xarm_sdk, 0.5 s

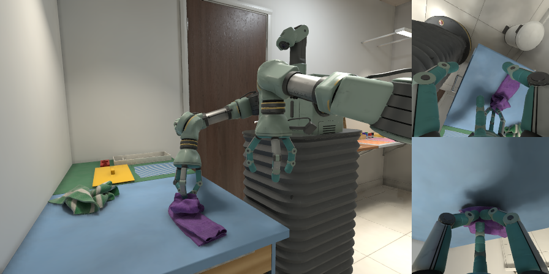R 511 -7 843, 20 27 -94, -43 89 16, 4, tips 0 -10 143, 9 3 142, -9 5 143. L 341 197 951, 0 0 -100, 57 82 0, 90, tips 0 53 146, 46 -26 146, -46 -27 146. Base. Camera 734 607 1104, -44 -89 -11, -90 44 -2
right.set_servo_cartesian([510.8, -6.9, 842.7, 170.2, 17.2, -156.9])
right.set_gripper_position(23)
right.move_thumb(0.0, -10.4, 143.3)
right.move_index(8.7, 2.6, 142.3)
right.move_middle(-9.2, 4.5, 143.2)
left.set_servo_cartesian([340.8, 197.3, 950.8, -180.0, 0.0, 145.0])
left.set_gripper_position(538)
left.move_thumb(0.0, 53.2, 146.2)
left.move_index(45.6, -26.3, 146.4)
left.move_middle(-45.8, -26.6, 146.3)
base.move(0.0, 0.0, 0.0)

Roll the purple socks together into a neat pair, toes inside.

right.set_servo_cartesian([520.4, 57.5, 869.1, 174.9, 9.5, -118.6])
right.set_gripper_position(33)
right.move_thumb(0.0, 4.6, 134.4)
right.move_index(-11.3, -6.6, 128.5)
right.move_middle(12.9, -7.4, 128.1)
left.set_servo_cartesian([341.0, 198.0, 950.6, -179.9, 0.0, 145.0])
left.move_index(46.5, -26.9, 146.3)
left.move_middle(-46.2, -26.5, 146.2)
base.move(0.1, 0.0, 0.0)
